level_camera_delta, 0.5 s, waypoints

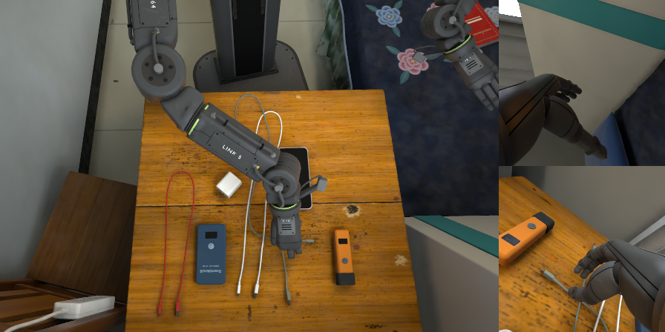R 100 855 127, 15 99 -1, 0 -1 -100, 21, tips 12 23 105, 20 56 105, 5 56 105, -9 34 55, -18 33 50. L 548 777 467, 67 74 -4, -21 24 95, 81, tips 12 10 103, 18 -89 104, 4 -90 105, -11 -90 102, -23 -87 86. Base. Camera 1551, 0 94 34, 100 0 0

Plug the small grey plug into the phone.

R511503500501499507501t500500500i500500500m500501500r500500500l500500500 L500500500500500500500t500500500i499500500m500500500r500500500l500499500 B500500500
